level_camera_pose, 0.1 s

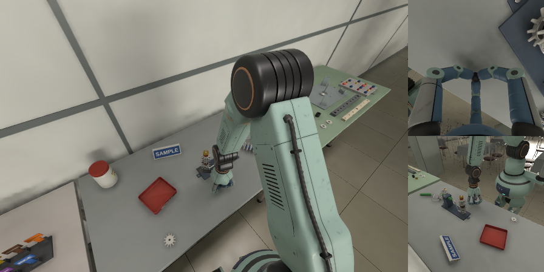R 74 724 363, 0 100 -1, 61 1 79, 10, tips 0 -14 132, 11 6 132, -11 6 132. Base. Camera 754, 0 73 69, 100 0 0
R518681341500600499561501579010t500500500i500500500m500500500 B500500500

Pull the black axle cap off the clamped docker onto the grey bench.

R518685341500600499561500579000t500506497i490495493m510495492
